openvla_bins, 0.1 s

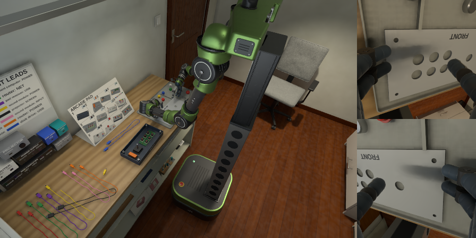R -25 -197 1759, -27 88 39, 43 -25 87, 71, tips 0 -49 146, 12 39 146, -12 39 147. L -151 -52 1597, 16 38 91, 49 -83 26, 71, tips 0 49 146, 12 -39 147, -12 -40 147. Base. Camera 1184, 7 -69 -72

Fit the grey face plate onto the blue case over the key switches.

128 128 128 128 128 128 144 128 128 128 128 128 128 128 128 128 128 128 128 128 128 128 143 128 128 128 128 128 128 128 128 128 128 128 128
